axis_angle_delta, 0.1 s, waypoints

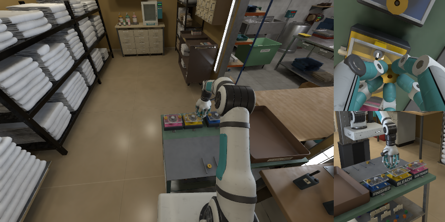R 703 -88 973, 0 0 -100, -87 49 0, 20, tips 0 -17 146, 17 -6 146, 11 15 146, -11 15 146, -16 -5 147. Base. Camera 26 185 1673, 72 -2 -70, -2 -100 0

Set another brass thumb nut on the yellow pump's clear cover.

position: 2.2 -0.4 -0.6; rotation: -0.01 -0.14 0.99 2.8; gripper: 0.4; thumb: 0.0 0.8 -0.4; index: -1.2 0.4 -0.6; middle: -0.7 -1.0 -0.7; ring: 0.7 -1.0 -0.7; little: 1.3 0.3 -0.7
base: 0.0 0.0 0.0
